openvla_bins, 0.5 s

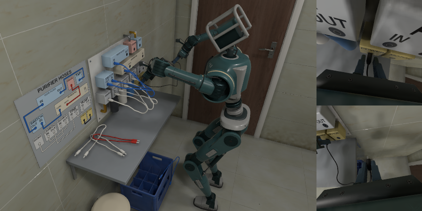R 123 -331 1771, -57 58 59, 27 -54 80, 13. L -116 -164 1683, -52 56 64, 38 -52 77, 23. Base. Camera 1763, 1 -83 -56

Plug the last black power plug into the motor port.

127 128 128 128 128 128 0 134 123 122 128 129 128 65 128 128 128
